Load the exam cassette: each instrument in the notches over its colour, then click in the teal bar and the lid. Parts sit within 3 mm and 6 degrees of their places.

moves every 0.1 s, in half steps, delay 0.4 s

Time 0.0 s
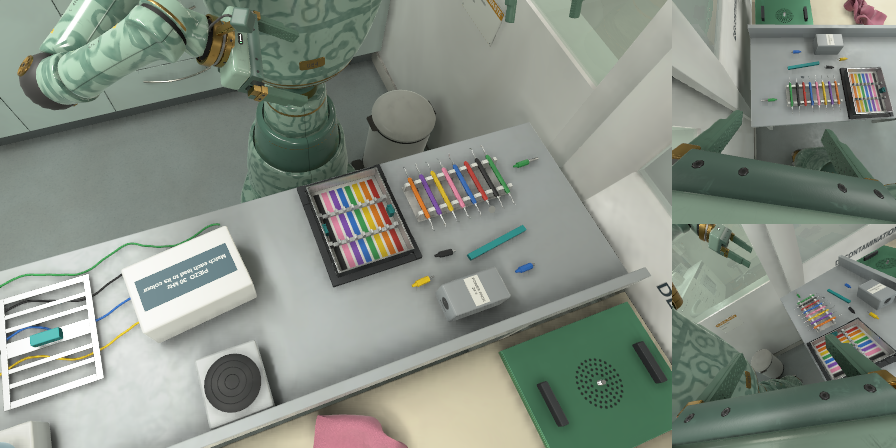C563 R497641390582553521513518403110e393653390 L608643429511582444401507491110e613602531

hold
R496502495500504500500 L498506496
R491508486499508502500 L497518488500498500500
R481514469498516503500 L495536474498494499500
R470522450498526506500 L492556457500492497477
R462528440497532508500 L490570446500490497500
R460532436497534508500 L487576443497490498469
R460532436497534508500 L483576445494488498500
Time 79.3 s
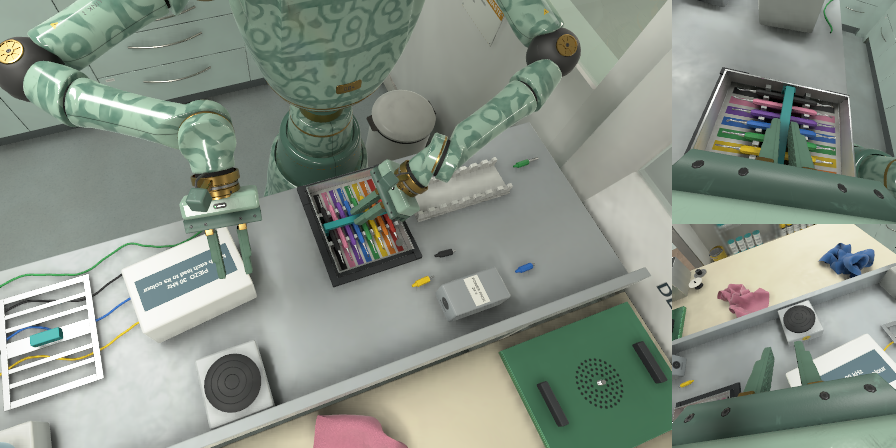C563 R473671312516567427402500479030e397634379 L526711358435573478468500595013e614651416

L502500501500496500500
L502502501500502500500
hold
L500500500500502500500
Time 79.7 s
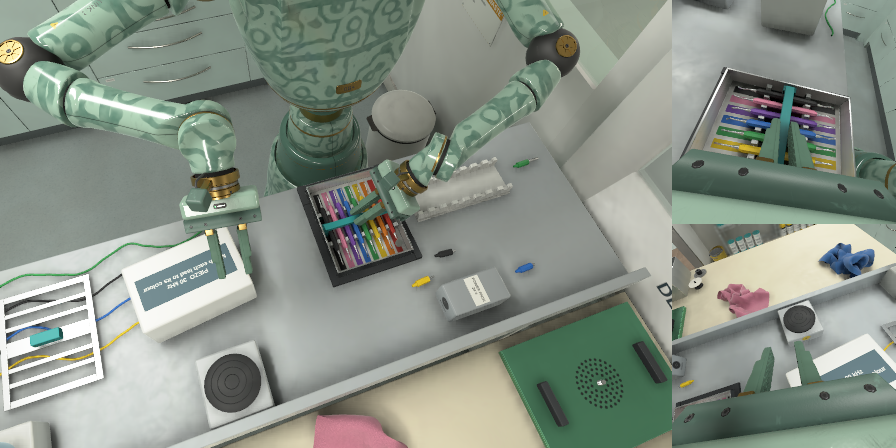C563 R473671312516567427402500479030e397634379 L526712358434572476466500594013e614652417

hold
hold
hold
L500504500
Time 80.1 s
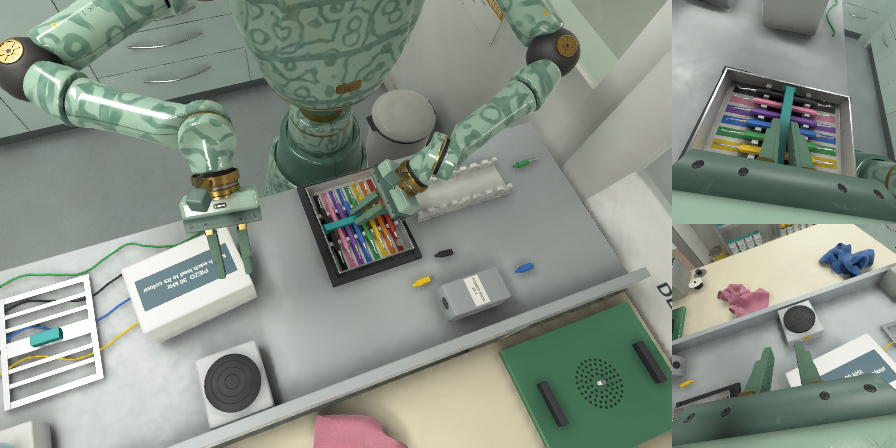C563 R473671312516567427402500479030e397634379 L527712358435572476465500594013e614652418

L500508500
L500512500
L500516500
L500520500
L502524501
hold
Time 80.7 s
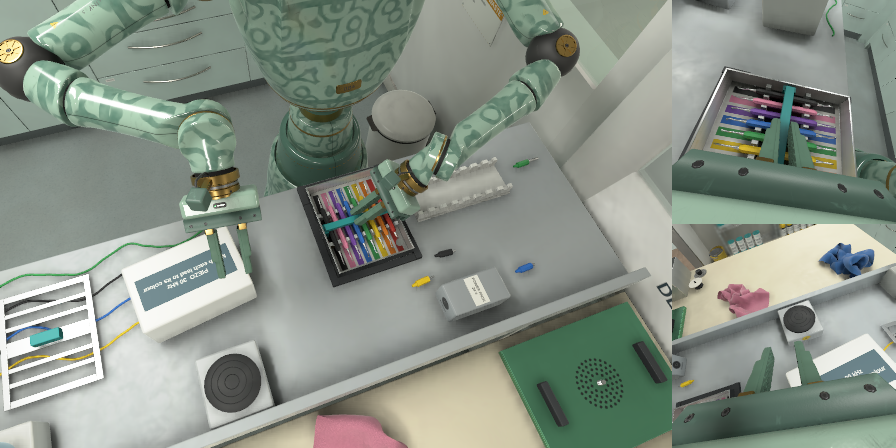C563 R473671313516567427402500479030e397634379 L527712358434571476465500594013e614652418

L500524500
hold
hold
L500514500
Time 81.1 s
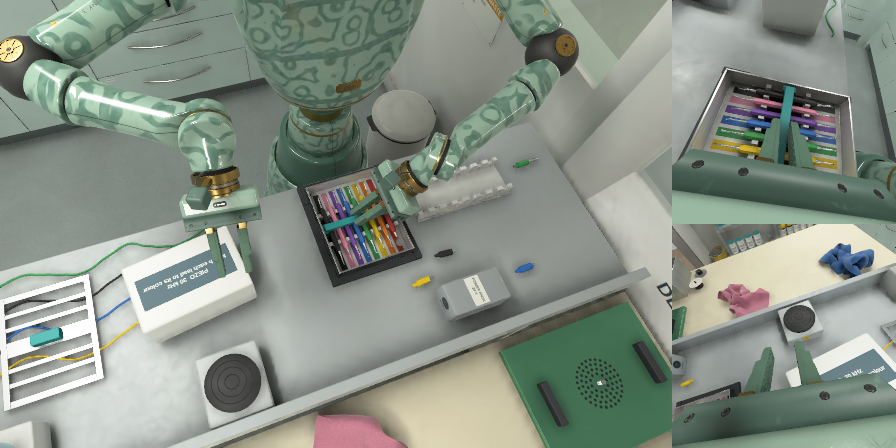C563 R473671313516567427402500479030e397634379 L527712358434571475466500594013e614653418

L502506501
L500502500
L500498500
L500496500
hold
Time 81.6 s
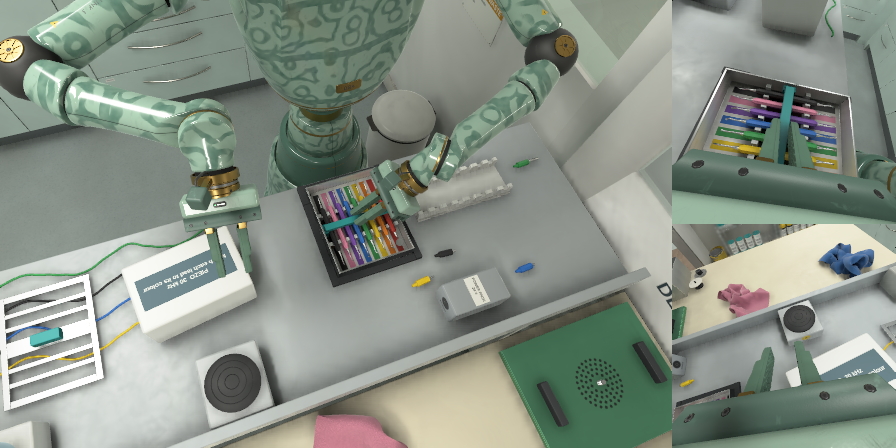C563 R473671313516567427402500479030e397634379 L527712358434571475466500594013e614653418

hold
hold
hold
L500498503
